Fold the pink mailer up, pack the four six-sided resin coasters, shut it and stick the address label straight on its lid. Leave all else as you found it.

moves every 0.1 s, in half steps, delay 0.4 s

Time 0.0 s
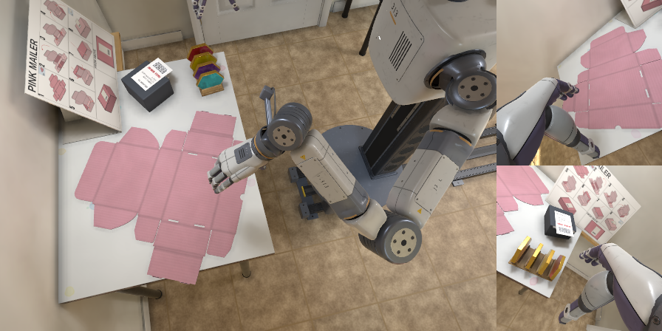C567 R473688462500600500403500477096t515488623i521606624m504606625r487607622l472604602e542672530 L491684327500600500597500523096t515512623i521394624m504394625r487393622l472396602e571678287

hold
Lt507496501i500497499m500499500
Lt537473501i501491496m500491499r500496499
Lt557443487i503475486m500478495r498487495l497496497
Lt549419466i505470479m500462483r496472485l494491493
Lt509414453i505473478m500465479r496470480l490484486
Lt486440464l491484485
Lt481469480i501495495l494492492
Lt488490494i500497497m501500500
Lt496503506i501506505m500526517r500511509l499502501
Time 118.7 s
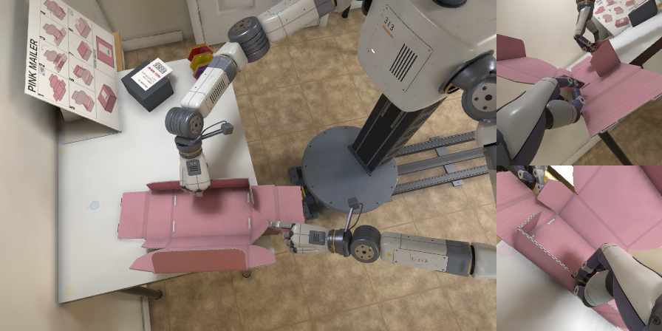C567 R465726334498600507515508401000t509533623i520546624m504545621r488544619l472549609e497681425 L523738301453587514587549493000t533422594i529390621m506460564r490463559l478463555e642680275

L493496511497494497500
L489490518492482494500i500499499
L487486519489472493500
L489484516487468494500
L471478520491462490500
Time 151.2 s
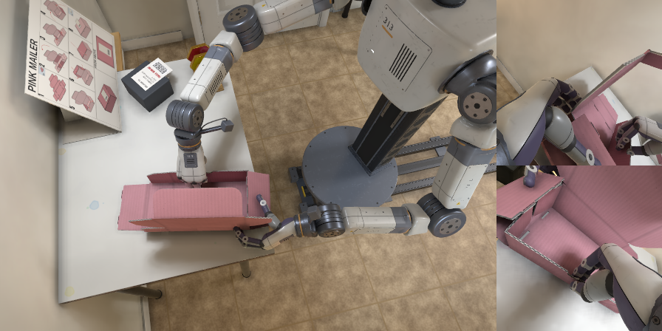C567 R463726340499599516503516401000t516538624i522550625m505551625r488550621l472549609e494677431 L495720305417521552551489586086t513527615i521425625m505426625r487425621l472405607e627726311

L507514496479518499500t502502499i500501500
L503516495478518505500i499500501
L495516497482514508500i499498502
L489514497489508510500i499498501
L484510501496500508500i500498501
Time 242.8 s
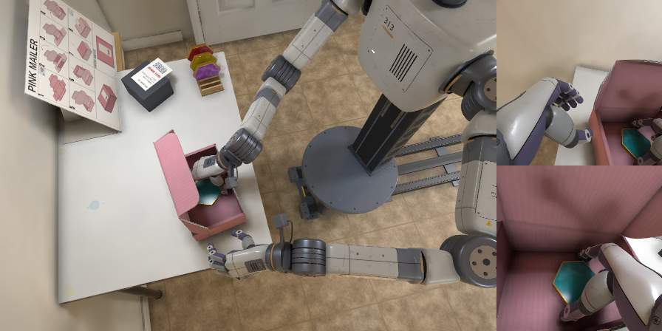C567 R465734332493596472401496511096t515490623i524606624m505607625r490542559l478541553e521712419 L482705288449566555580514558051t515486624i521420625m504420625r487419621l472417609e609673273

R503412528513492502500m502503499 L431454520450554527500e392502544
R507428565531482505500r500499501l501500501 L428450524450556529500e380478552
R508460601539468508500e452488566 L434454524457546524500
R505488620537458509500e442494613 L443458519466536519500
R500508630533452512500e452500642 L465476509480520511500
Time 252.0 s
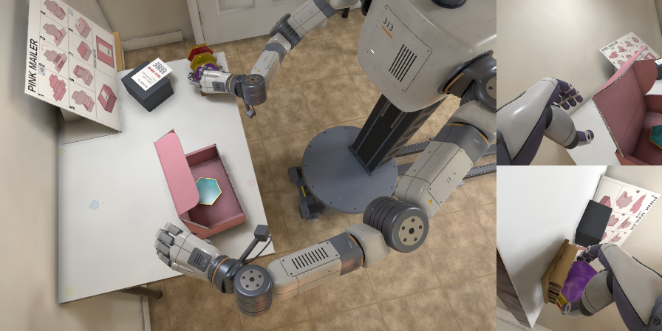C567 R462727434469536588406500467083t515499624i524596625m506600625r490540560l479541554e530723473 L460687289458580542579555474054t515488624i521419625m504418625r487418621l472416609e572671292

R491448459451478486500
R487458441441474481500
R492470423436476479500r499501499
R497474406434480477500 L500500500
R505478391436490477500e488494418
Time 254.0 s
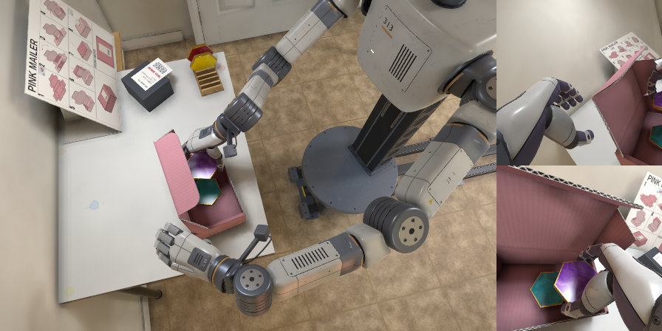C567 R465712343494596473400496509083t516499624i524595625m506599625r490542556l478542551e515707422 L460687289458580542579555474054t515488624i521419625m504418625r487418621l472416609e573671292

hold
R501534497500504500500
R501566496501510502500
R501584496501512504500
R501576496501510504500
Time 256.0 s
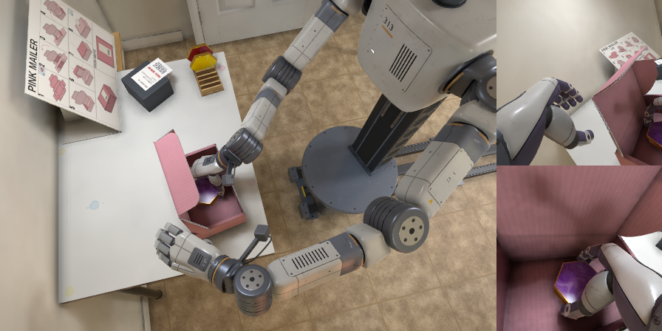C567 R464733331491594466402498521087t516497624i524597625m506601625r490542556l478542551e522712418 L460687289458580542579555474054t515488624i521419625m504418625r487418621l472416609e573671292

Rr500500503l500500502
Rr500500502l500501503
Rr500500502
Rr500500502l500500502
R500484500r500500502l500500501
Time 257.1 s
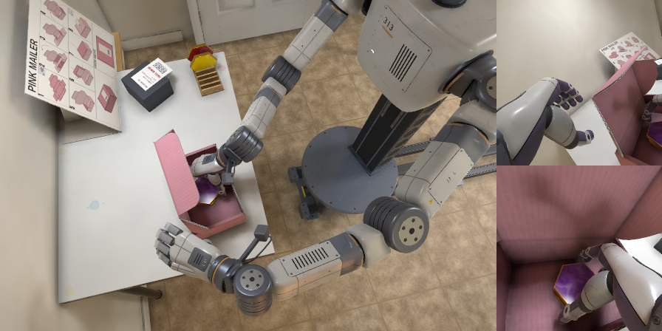C567 R464728331491593466402498521096t516488623i524606624m507607625r490540565l478540559e521710417 L460687289458580542579555474054t515488624i521419625m504418625r487418621l472416609e573671292

R511490623544452505500e468514595
R502510634538450507500e474520620
R498520635537450509500e477514636
R493522633536452514500
R490522630537456517500
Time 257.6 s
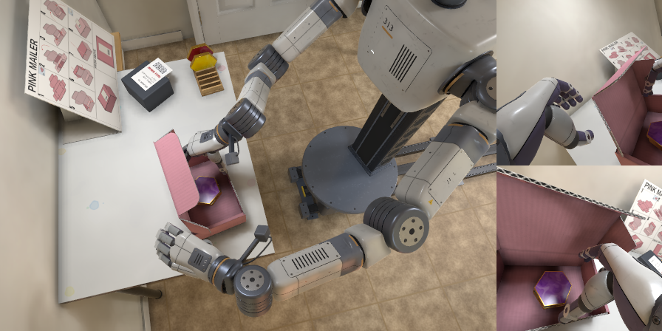C567 R466710340492597478401494510096t516488623i524606624m507607625r490540566l479540559e510703423 L460687289457580542579555475054t515488624i521419625m504418625r487418621l472416609e573671292

R490522630540464521500
R489524628543474524500
R488524626549486526500
R490522623555498528500
R491522614562510528500
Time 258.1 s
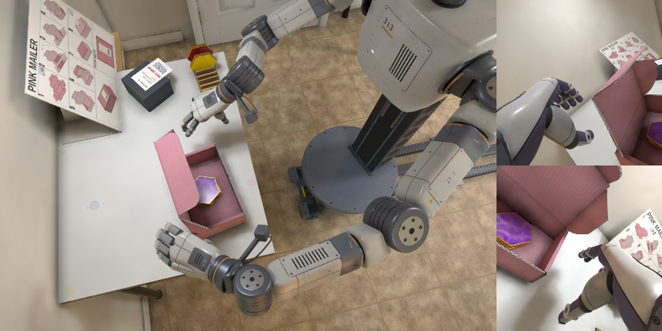C567 R465713378484598510408489461096t516488623i524606624m507607625r490540566l479540559e506705457 L460687289457580542579555474054t515488624i521419625m504418625r487418621l472416609e573671292

R493520601566520527500e494482521
R495518582557524521500
R497512556543522515500
R495510535533518512500e518536479
R495510531530518509500e550576473
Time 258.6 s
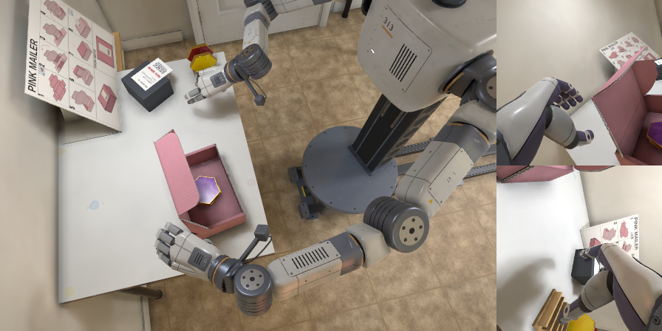C567 R463718412462578549415491448096t516488623i524606624m507607625r490540566l479540559e508699481 L460687289457580542579555474054t515488624i521419625m504418625r487418621l472416609e573671292

R496520539527516506500e560578483
R493528549523512505500e552552504
R490526541516506503500e536530514
R493516523509502501500e520514508
hold
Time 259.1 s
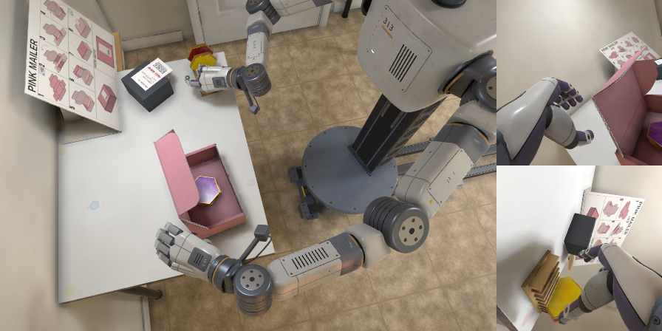C567 R462720427464549579408497460096t516488623i524606624m507607625r490540566l479540559e511705479 L460687289457580542579555474054t515488624i521419625m504418625r487418621l472416609e573671292

hold
hold
R494508515e514506510
R491514530e525512519
R489512537500502500500
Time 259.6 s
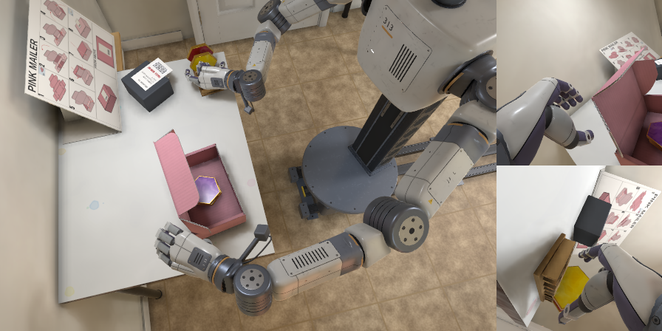C567 R460725436469536588406500467096t516488623i524606624m507607625r490540566l479540559e519713480 L460687289457580542579555474054t515488624i521419625m504418625r487418621l472416609e573671292

R489504531
R493500517
hold
hold
Rt499505501i499492501m500495500
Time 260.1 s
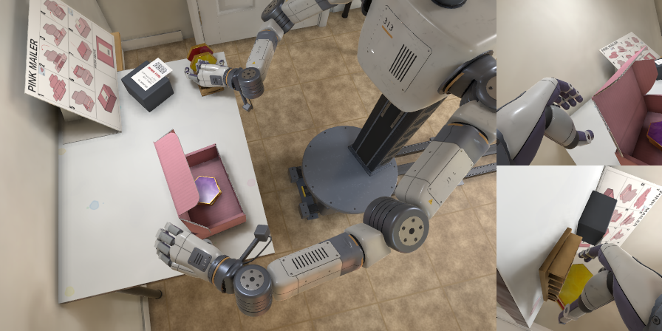C567 R459727441470536588405500467096t516488623i524606624m507607625r490540566l479540559e523714483 L460687289457580542579555474054t515488624i521419625m504418625r487418621l472416609e573671292

hold
Rt500505501i500493501m500495500
Rt500507501i500495500m500495500
Rt500501500i500495500m500495500
Ri500501500m499500500
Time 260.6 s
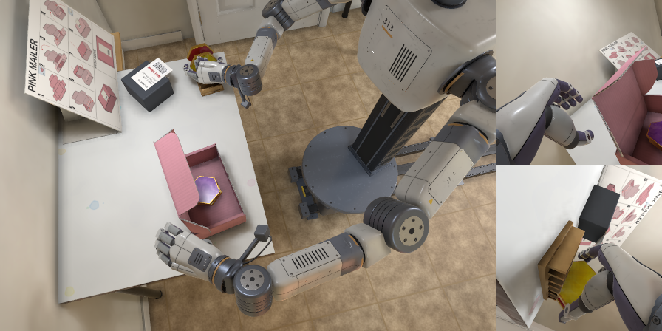C567 R458727443470536588405500468096t515491624i524601625m507604625r490540566l479540559e523713485 L460687289457580542579555474054t515488624i521419625m504418625r487418621l472416609e573671292

Rt500507501i500499500m500499500
Rt500515502i500496501m500496500r500500497l500500498
Rt500518502i499492501m500493500
Rt500515502m500492500r500500497l501500497
Rt500515502i499490501m500491500r500500497
Rr500500497l501500498
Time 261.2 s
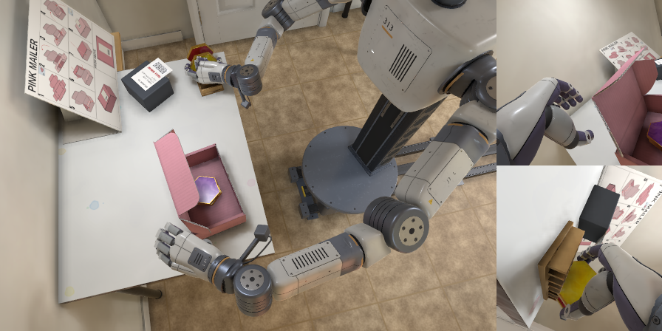C567 R458727443470536588405500468091t515493624i524597625m506600625r490540566l479540559e523713485 L460687289457580542579555474054t515488624i521419625m504418625r487418621l472416609e573671292

Rr500500497l500500498
hold
R500496500r500501497l500500498
R500474500
R501448496496498499500l500501498e496500493
R497436484477494495500e502508487
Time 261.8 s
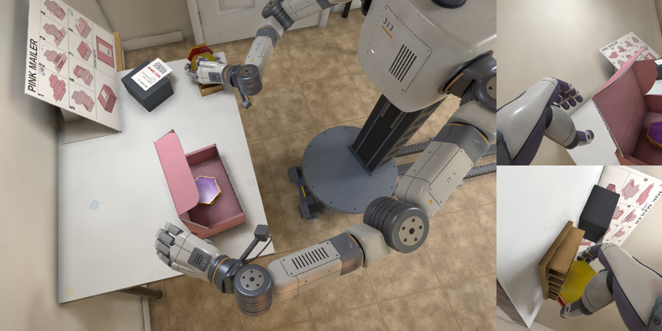C567 R458727443470536588405500467087t515495624i524596625m506599625r490540560l479540555e523713485 L460687289457580542579555474054t515488624i521419625m504418625r487418621l472416609e573671292

R495440472458490488500t500516502r499501499e502510480
R494452456444490483500e497510472
R495464445436490477500r500501499l500501499
R499474431431494476500
R505478418431502474500
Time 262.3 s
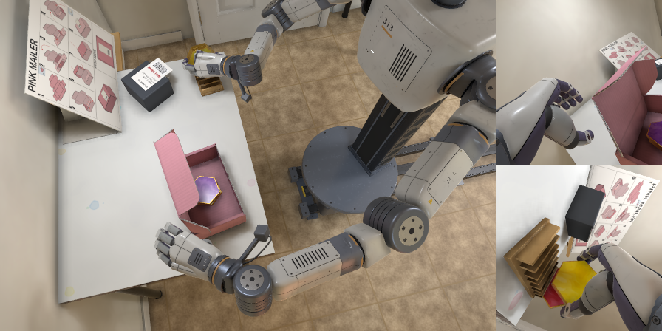C567 R458717441468546583406499465087t515495624i524596625m506599625r490541557l479541552e523714484 L460687289458580542579555474054t515488624i521419625m504418625r487418621l472416609e573671292

R513482405433512476500r499502499
R517486396435520475500
R521492384441528479500
R523494377446532482500e510508389
R525496370452534488500e501496418
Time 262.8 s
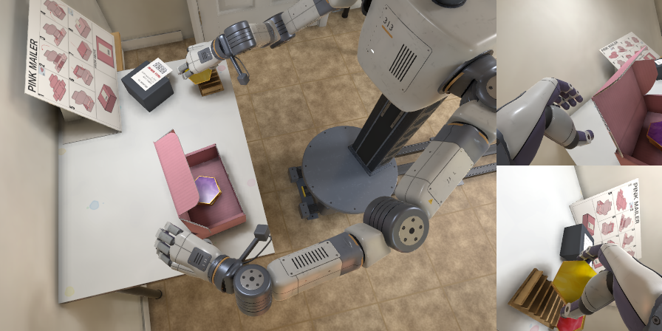C567 R458711422480589541407496463087t515495624i524596625m506599625r490542556l478542551e522718471 L460687289458580542579555474054t515488624i521419625m504418625r487418621l472416609e573671292

R521500369460534492500e485482448
R515504371467530496500e474472464
R510508370472526499500e466464467
R505510368475520500500e461456464
R498510366477516501500e457448459
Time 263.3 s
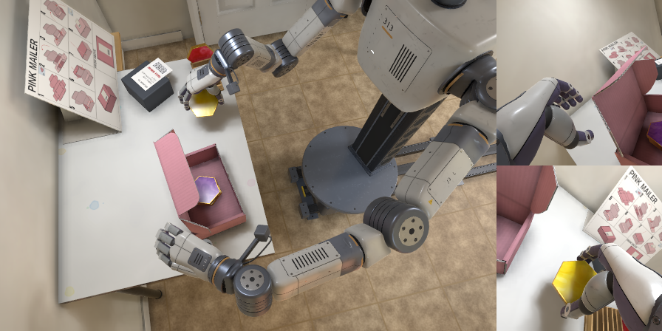C567 R464710389498600496400498491087t515495624i524596625m506599625r489543556l478542551e522721443 L460687289458580542579555474054t515488624i521419625m504418625r487418621l472416609e573671292

R494510365479510500500e456440455
R492510372481506500500e474448441
R493506395485504501500e497466440
R499504418487502500500i498491501m501492501
R500500456
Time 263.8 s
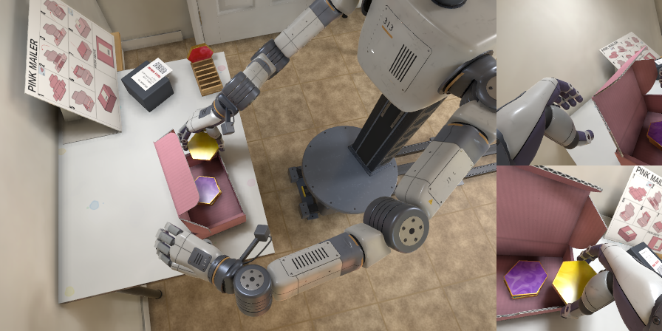C567 R465712354496596474401499511087t515495624i524596625m506599625r489543556l478542551e513711433 L460687289458580542579555474054t515488624i521419625m504418625r487418621l472416609e573671292

hold
hold
hold
hold
R501530497
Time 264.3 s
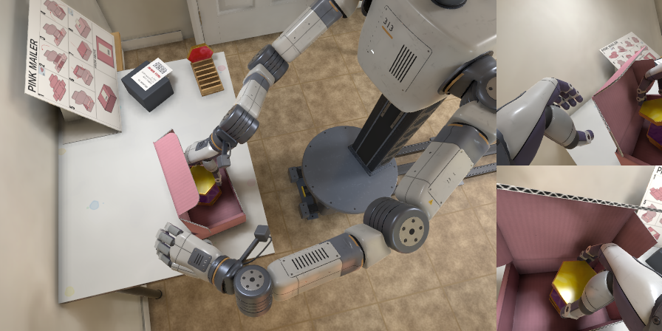C567 R463713332495594465401500513087t515495624i523596625m506599626r489543556l478542551e511702420 L460687289457580542579555474054t515488624i521419625m504418625r487418621l472416609e573671292

R503558497502500499500
R504572499504498501500
R504564499504498501500
R504552499
R502534499
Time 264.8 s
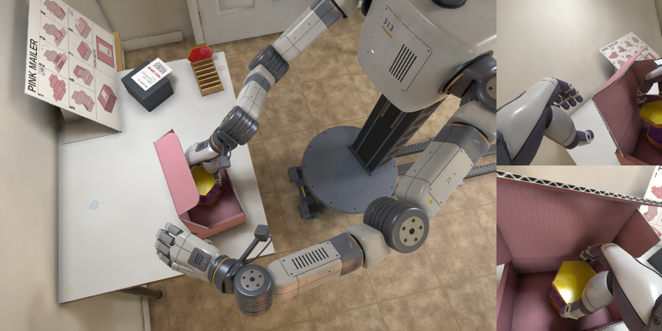C567 R463715333495593465401500513087t515495624i523596625m506599626r489543556l478542551e512703420 L460687289457580542579555474054t515488624i521419625m504418625r487418621l472416609e573671292

R500516500
hold
hold
Rt500508501i499496501m501496500
Rt499500500i500499500m500499500
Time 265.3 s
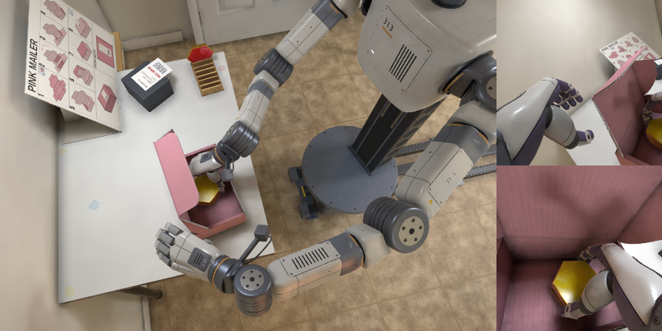C567 R464730332496594467401500512087t515495624i523596625m506599626r489543556l478542551e516708422 L460687289457580542579555474054t515488624i521419625m504418625r487418621l472416609e573671292

Rt500498500i500502500m500502500
Rt500496500i500504500m500504500
Rt501494499i500510499m500506500r500499502l500499501
Rm500505500r501496503l500500503
Ri500504499r500499505l500499503
Rr500499503l501498506
Ri500499500r500501505
Rl500500503
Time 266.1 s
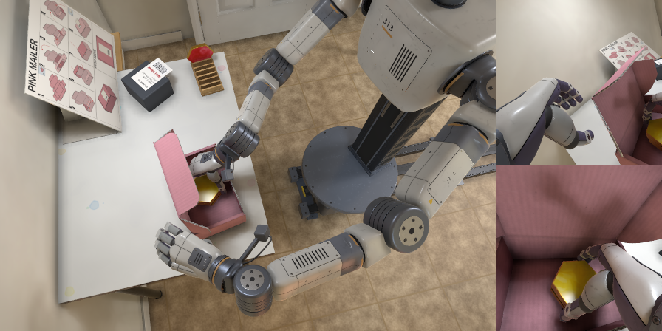C567 R464730332496594467401500512095t514491624i524600625m506603626r489543556l478542551e516708422 L460687289457580542579555474054t515488624i521419625m504418625r487418621l472416609e573671292

R500484500t500501500r500501503l500500502
R500454500r500500502e485480494
R501424502503500501500e477468488
R501406504509498501500r500499501e473458481
R505414530520486502500r500499501e468462498
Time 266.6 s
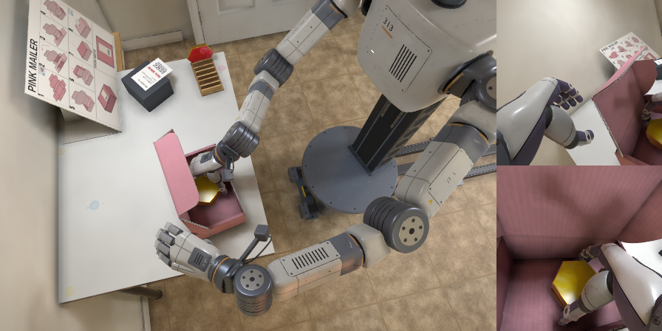C567 R464730332496594467401500512096t515487623i524606624m506606626r490541563l478539558e516708422 L460687289457580542579555474054t515488624i521419625m504418625r487418621l472416609e573671292

R511440572535470505500e458470539
R511476610545460509500e444474588
R505498627544456511500e449480613
R498512631540458512500e464490623
R494518630538460513500e478494625
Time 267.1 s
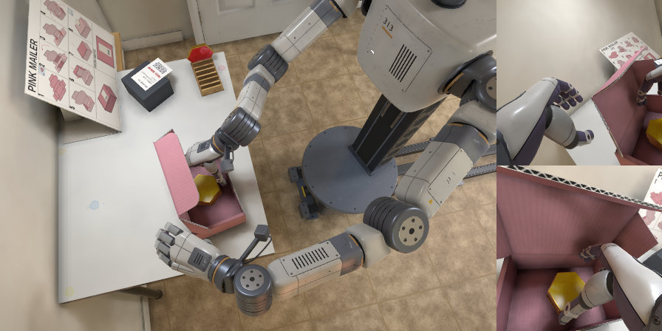C567 R465712334496596473400498509096t515488623i524606624m506606626r490541565l478539559e510701420 L460687289457580542579555475054t515488624i521419625m504418625r487418621l472416609e573671292

R492520631537464515500e486492626
R491520627535470516500e494486624
R487520628537476517500
R485520629538484519500
R486520626540492521500
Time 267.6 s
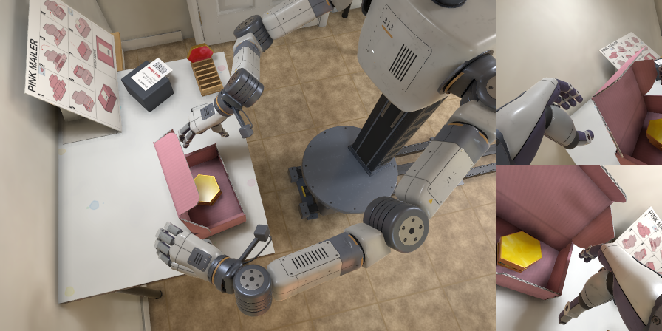C567 R466710363490599504404491475096t515488623i524606624m506606626r490540566l478539559e500697448 L460687289458580542579555474054t515488624i521419625m504418625r487418621l472416609e573671292

R486520624543498522500
R486522624549506522500
R486522624556516522500
R487524620559524521500
R486526612561530518500
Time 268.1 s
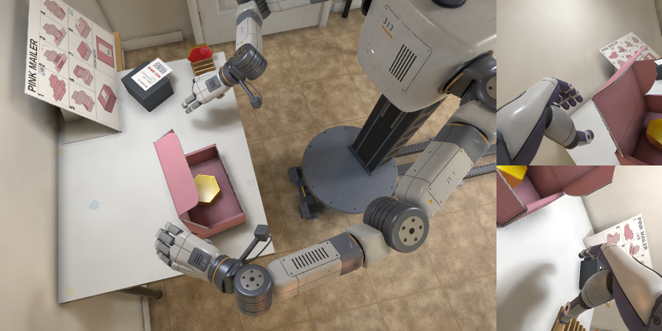C567 R462715401470589535414490450096t515488623i524606624m506606626r490540566l478539559e502692478 L460687289457580542579555474054t515488624i521419625m504418625r487418621l472416609e573671292

R485530595551526513500
R484532573534516508500
R488526546518508503500
R494514521
hold
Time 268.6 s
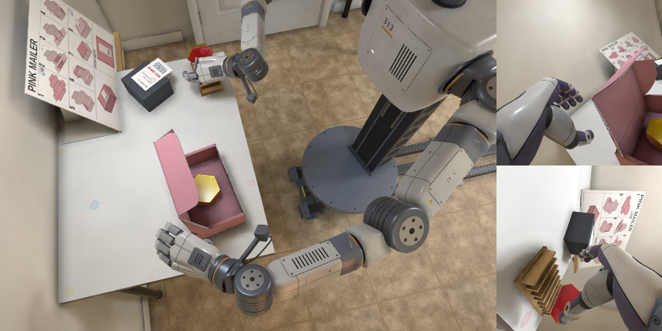C567 R459720434465555576408497460096t515488623i524606624m506606626r490540566l478539559e505689489 L460687289457580542579555474054t515488624i521419625m504418625r487418621l472416609e573671292

hold
hold
hold
hold
hold
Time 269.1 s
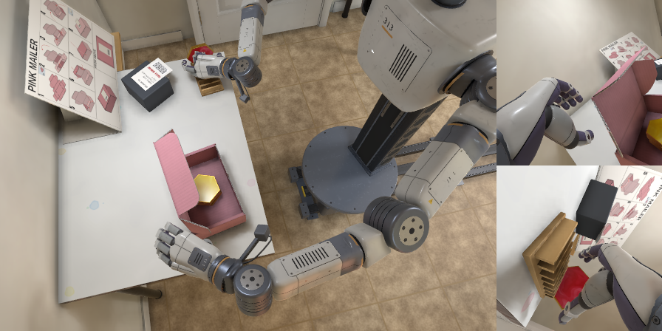C567 R457724445470541586405500467096t515488623i524606624m506606626r490540566l478539559e507689492 L460687289457580542579555474054t515488624i521419625m504418625r487418621l472416609e573671292

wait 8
R495508516
R491516530
R488514535
R489506531
R492500520
hold
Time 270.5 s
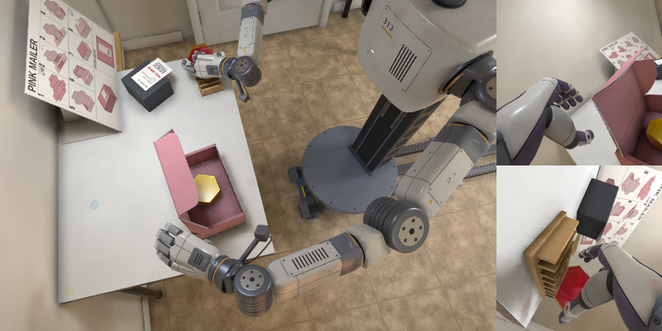C567 R457725447470541586405500467096t515488623i524606624m506606626r490540566l478539559e507689493 L460687289457580542579555474054t515488624i521419625m504418625r487418621l472416609e573671292

hold
hold
hold
hold
hold
hold
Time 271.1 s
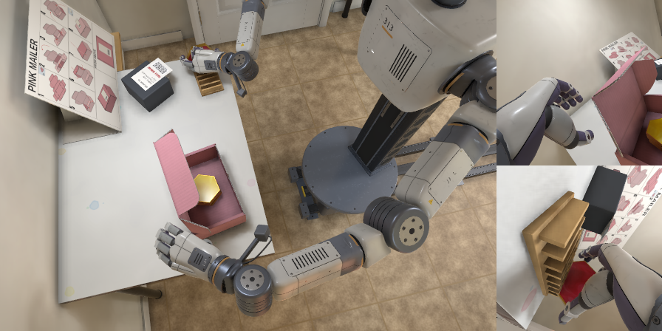C567 R455727452470541586405500467096t515488623i524606624m506606626r490540566l478539559e509687497 L460687289457580542579555474054t515488624i521419625m504418625r487418621l472416609e573671292

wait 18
Rt500508502i500494502m500495500
Ri500490502
Rt500506501
Rt500499500i500497500m500496500
Rt500504502i499500500m500498500l501500500
Rt500510503i499497501m500496500r500500498l501500498
Rt500516503i499494501m500494500r500500497
Ri500493502m500493501r500500497l501500497
Ri500492502m500492501r500500497
